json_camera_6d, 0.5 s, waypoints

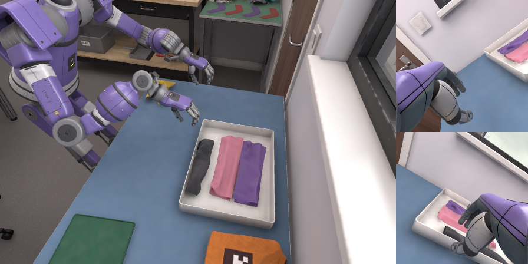R -39 -51 959, 24 68 69, 94 0 -33, 39, tips 15 20 124, 21 74 126, 4 74 125, -13 75 122. L 21 -229 1147, 22 74 63, -95 1 32, 39, tips 15 -20 124, 21 -74 125, 4 -74 126, -13 -75 122. Base. Camera 762, 3 -72 -69
{"right": {"position": [-0.039, -0.051, 0.959], "rotation": [0.230, -0.729, 0.645, 0.943, 0.003, -0.333], "gripper": 0.039, "thumb": [0.015, 0.020, 0.124], "index": [0.021, 0.074, 0.126], "middle": [0.004, 0.074, 0.125], "ring": [-0.013, 0.075, 0.122]}, "left": {"position": [0.021, -0.229, 1.147], "rotation": [-0.229, 0.671, -0.706, -0.948, 0.012, 0.319], "gripper": 0.039, "thumb": [0.015, -0.020, 0.124], "index": [0.021, -0.074, 0.125], "middle": [0.004, -0.074, 0.126], "ring": [-0.013, -0.075, 0.122]}, "base": [0.000, 0.000, 0.000]}

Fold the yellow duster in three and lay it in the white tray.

{"right": {"position": [-0.038, -0.050, 0.959], "rotation": [0.230, -0.729, 0.644, 0.943, 0.004, -0.332], "gripper": 0.039, "thumb": [0.015, 0.020, 0.124], "index": [0.021, 0.074, 0.125], "middle": [0.004, 0.073, 0.125], "ring": [-0.013, 0.075, 0.122]}, "left": {"position": [0.022, -0.228, 1.147], "rotation": [-0.229, 0.671, -0.705, -0.948, 0.011, 0.318], "gripper": 0.040, "thumb": [0.015, -0.020, 0.124], "index": [0.021, -0.074, 0.125], "middle": [0.004, -0.074, 0.126], "ring": [-0.013, -0.075, 0.122]}, "base": [-0.068, 0.082, 0.003]}
